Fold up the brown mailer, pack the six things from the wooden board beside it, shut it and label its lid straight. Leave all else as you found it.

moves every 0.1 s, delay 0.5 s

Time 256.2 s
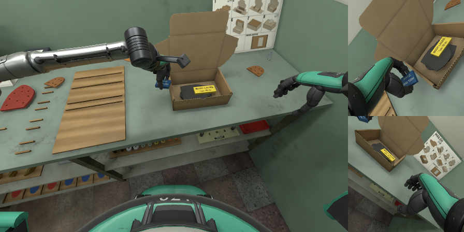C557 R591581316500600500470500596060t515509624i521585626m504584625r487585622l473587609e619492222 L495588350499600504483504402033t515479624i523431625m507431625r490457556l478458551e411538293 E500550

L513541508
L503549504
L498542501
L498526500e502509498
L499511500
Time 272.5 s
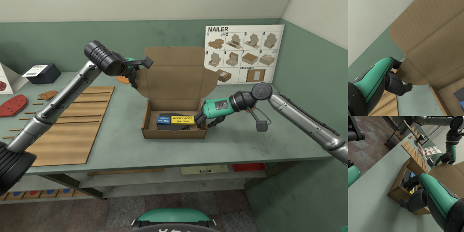C550 R532606328483598514401483498023t515527624i523567625m506563625r490540566l478539560e611572256 L462581364500598521499521402020t515472624i523437626m506436625r490460566l479461559e406572274 E500543

Rt499505500i500496500m500500499 Lt500495500i500502500m500505500
Rt500505500i500496500 Lt500495500m500505500
Rt500500499i500496500 Lt500499499i499502499m500500499
Rt500499500 Lt502485494i498510496m500506496r500500498l500500499
Rt501516495i499494498m500493497r500500499l500500499 Lt504471486i496517492m499512492r500500497l501500497
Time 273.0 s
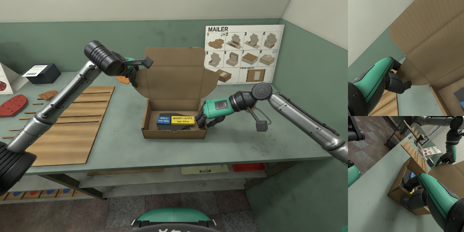C550 R532606328483598514401483498011t515533624i523561625m506557626r490540566l478539560e611572257 L462581364500598521499521402005t515465624i524447626m506444625r490460566l479461559e406572274 E500543

Rt504532486i497487494m499486493r500500497l501500497 Lt505462479i494521490m499517490r500500497
Rt506540478i496481491m499481490 Li495521489r500500497l501499497
R500502500i496480490m499481489r500500497l501501497 Lr500500497
R500507500t506537479r500500497 Lt506465480r500500497l500500498
R500509499r500500497l500500498 L501499497500498500500r500500497l500500498
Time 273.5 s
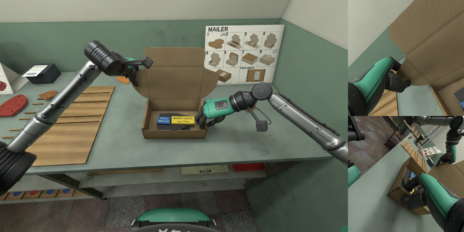C550 R532606328483598514401483498007t515536624i524557626m506557625r490540566l478539560e611572256 L462581364500598521499521402000t515461623i523448625m506448624r490460564l479461558e406572274 E500543

R500509498i491482491r500500497l500500498 L502499492500493500500
L504498487500489500500r500499497l500499498
Rr500501497l500501498 L508498484500486500500
L511498483500485500500
L516499484499484500500r499499499l500499499
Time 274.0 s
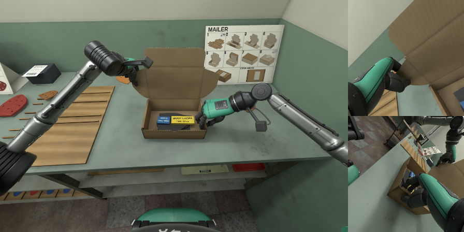C550 R533606329483597515402483499003t516538624i529555625m505556624r490540561l479540555e611572257 L462581363500598521500521402000t515460623i524449625m505448624r490460560l479460554e406572274 E500543

Rt507537479m501482490r499501499l500501498 L520500487499483500500e524502515
L524501489499483500500
L525501492499483500500i493523488m500513492r500499499l500500499
Rm502483491r500501499 L525501496499484500500t503464480i493525487m500511493
L520502499499488501500t500464480m500507496r500499499
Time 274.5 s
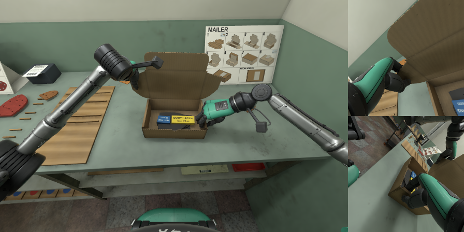C550 R533606328483597515401483498003t514538623i520557625m504556624r491541558l479541553e611572257 L465580356495598521525521406000t515460623i524449625m505449623r490459557l478459552e411575276 E500543

L512502499
L506501499t498466480i494526487m500505497r500499500
Lt497466480i494528486
Li493530485m499504497
Lt496467481i493531484
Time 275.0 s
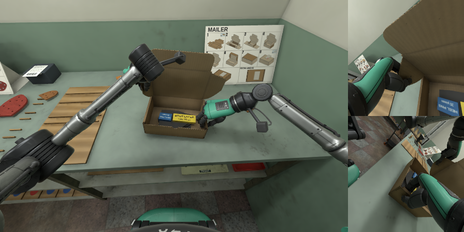C550 R533606328483598515401484498003t515538624i519557624m505555624r490542556l478542551e611572256 L474579353489598519552522417000t520460623i524444627m505455621r490458556l478458551e425575284 E500543

Lt495467481i494528486m499504498
hold
Lt496482492i498515494m500502499
Lt501500500i501500500m499500499
Lt500501500i500499500m500499500
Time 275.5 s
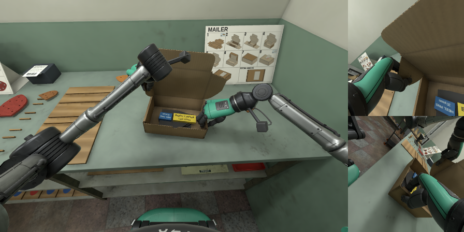C550 R533606328484598515401484499003t515538624i519557624m506555624r490542556l478542551e611572256 L474579353488598519553522418000t521459623i524443627m505454621r490457556l478459551e427575284 E500543

Lt499502500m500498500
Lt498502500i499500499m500497500
Lt499503500i499500499m499497500
Lt496510500i499494498m500489502r500502503l500501503
Lt496514500i500489497m501482503r500503504
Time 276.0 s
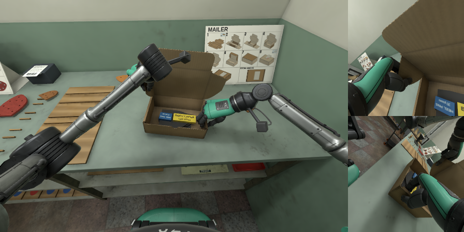C550 R533606328483598515401484498003t515538624i519557625m506556624r490542556l478542551e611572256 L475579353489598518552521418000t522460623i524439628m505454621r490457556l478459551e427575284 E500543

Lt496512501i500489497m501483503r500502506l501502506
Lt497507501i501493498m501489502l501501504
L501500501500500500500m501495501
Li501501500r500500502l500500502
L493500501500502496500t499500500i501502500r500500502
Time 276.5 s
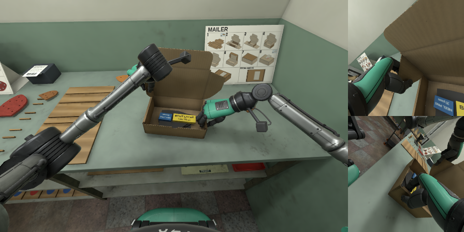C550 R533606328483597515401483498003t515538623i519557625m506556624r490542556l478542551e611572257 L475580352489598518552521417018t519470623i523431626m505441623r490459559l478459553e427575284 E500543

L479499501500506490500i501504500r500500502l500500502
L470498501500508485500i500504501m500499500r500500502
L469498502500509483500i500505501l501500501
L473500502500509483500i500504501e468506474
L476501503500509483500
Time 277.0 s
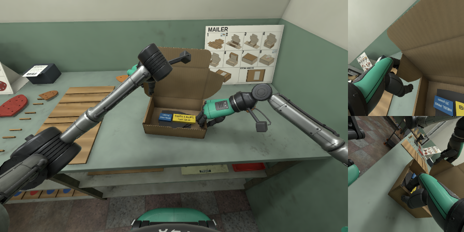C550 R533606328483597515401483498003t515539623i519557625m506556624r490542556l478542551e611572257 L474579352491598518552520417035t516477624i524424624m506430625r490460564l478461558e426575283 E500543

L478501503500509483500
L479501504500509483500i499500500
L479501504500508483500
L479501504500508483500
L483502506500509483500
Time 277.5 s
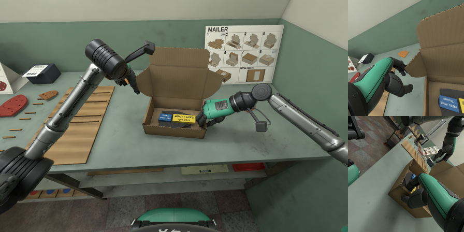C550 R533606328483597515401483498003t515539623i519557625m506556624r490542556l478542551e611572257 L461579353522596517542506410032t515477624i524430625m506429625r490460566l479461559e409579271 E500543

L490502509500509483500
L495501512500508482500
L497501513500508482500
L497501513500508483500
L497501513500508483500
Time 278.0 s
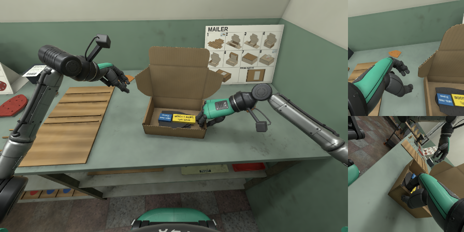C550 R533606328483597515401483498003t515539623i519557625m506556624r490542556l478542551e611572257 L453579355552585511527496404032t515477624i523430625m506429625r490460566l479461559e402582260 E500543

L497501513501508483500
L498502513501508483500
L498501510500507487500
L499501506500504493500
hold
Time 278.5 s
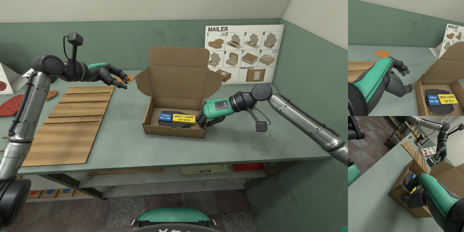C550 R533606328483597515401483498003t515539623i519557625m506556624r490542556l478542551e611572257 L452578360576565501510490401032t515477624i523430625m506429625r490460566l479461559e405584260 E500543

Rm499482490r500501499
hold
hold
hold
L499502502
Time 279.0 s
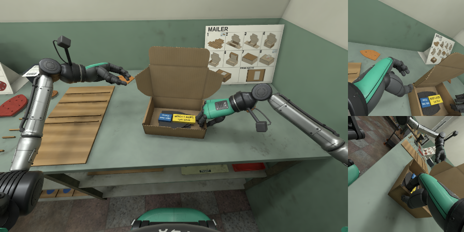C550 R533606328483597515401483498003t515539623i519557625m506556624r490542556l478542551e611572257 L451578363587549494499490400032t515477624i523430625m506429625r490460566l479461559e409585264 E500543

hold
hold
hold
L512501510499502500500
L524501519499505500500
L531501520500505500500
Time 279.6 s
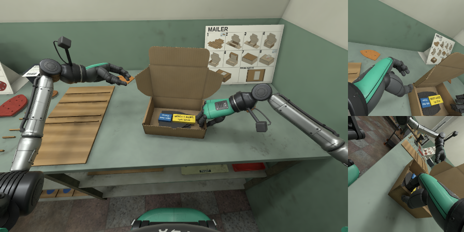C550 R533606328483597515401483498003t515539623i519557625m504556624r490543556l478542551e611572257 L451578364587550494499490400032t515477624i523430625m506429625r490460566l479461559e409585264 E500543

L532500513500504500500
L529500500
L525499490
L525500489
L529500494
L530501498
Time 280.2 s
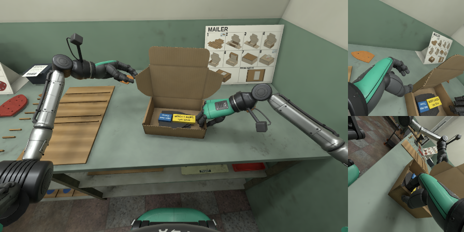C550 R533606328483597515401483498003t515539623i519557625m504556624r490543556l478542551e611572256 L461579369586550489493490401032t515477624i523430625m506429625r490460566l479461559e415582272 E500543

L528501499
L518501500t502501500
Lt503501500
Rt505536480m500481489
hold
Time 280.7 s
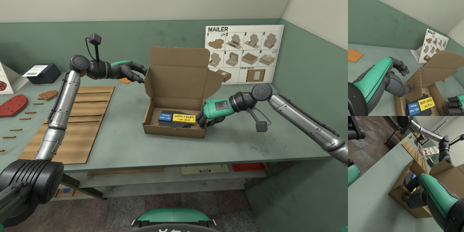C550 R533606328483597515401483498003t515539623i519557625m504556624r490543556l478542551e611572257 L475578366586550488492490401032t513476624i523430625m506429625r490460566l479461559e420585271 E500543

L501500501i500503500m500502500
L507500504t501501500i500505500m500504500
L513501507m500504500
L512501506i500505500m500504500
L507501503i500505500m500504500
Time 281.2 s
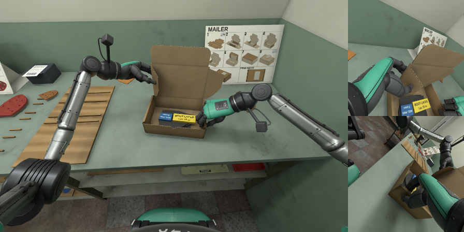C550 R533606328483597515401483498003t515539623i519557625m506556624r490543556l478542551e611572257 L481578366586550488492489401032t514477624i523430625m506429625r490460566l479461559e421586271 E500543

L503501502i500505500m500504500
Li501500500m500505500
Lm500505500
Lt501498500i500502499m501500500
Lt502483497i498510498m500506497r500500499l500500499
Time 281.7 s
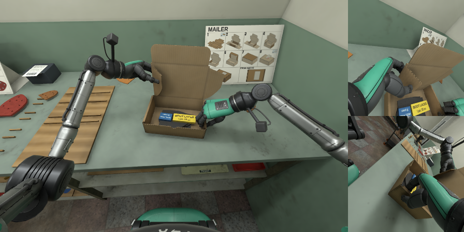C550 R533606328483597515401483498003t515539623i519557625m507556624r490543556l478542551e611572257 L484578368586549488492489401028t514478624i523436626m506434625r490460566l479461559e423585273 E500543

Lt504468490i497517494m499513493r500500497l500500497
Lt505460483i497520491m498518490
Lt503472487m499515492r500500497l501500497
Lt502481493i497514495m500513495r500500497
Lt501486495i496511496m501510496l501499498
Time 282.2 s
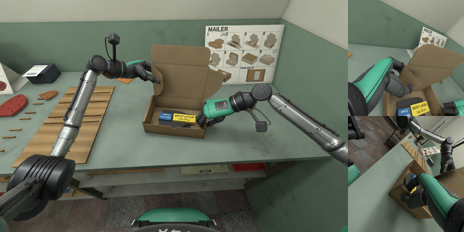C550 R533606328483597515401483498003t515539623i519557625m507556624r490543556l478542551e611572257 L485578368586550488492489401025t514478624i524439625m507438625r490460566l479461559e424585273 E500543

L500498500t501485494m500510496r500500497l500500498
L500498500t502480492i497513495m500512495l500500498
Li498514495r500499497l500500498
hold
Lt502478492l500499498
